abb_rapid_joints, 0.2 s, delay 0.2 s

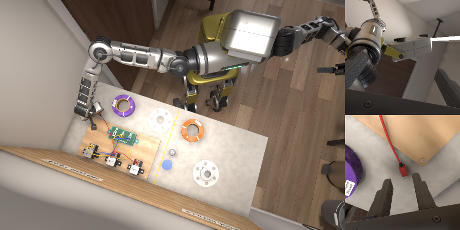R joints 45 116 -94 85 -71 54 -56, 90 -675 71, -16 -5 -99, 34 -94 0, 33. L joints 136 118 -118 105 2 102 -140, 213 363 413, -11 -97 23, 32 19 93, 110. Torso joints 473. Base. Camera 423 -321 1187, -20 4 -98, 21 98 -1
T_ROB_R: MoveAbsJ [44.9,116.2,-93.7,85.0,-70.9,54.4,-56.2], vmax, fine, tool0;
T_ROB_R: g_MoveTo 32.8;
T_ROB_L: MoveAbsJ [135.8,118.4,-117.6,104.8,2.1,101.6,-140.0], vmax, fine, tool0;
T_ROB_L: g_MoveTo 110.0;
Set_torso [473.3];
Set_base [0.0,0.0,0.0];

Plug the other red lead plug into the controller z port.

T_ROB_R: MoveAbsJ [37.5,110.0,-89.9,85.2,-82.5,56.5,-46.4], vmax, fine, tool0;
T_ROB_R: g_MoveTo 19.8;
Set_base [-0.1,0.0,0.0];
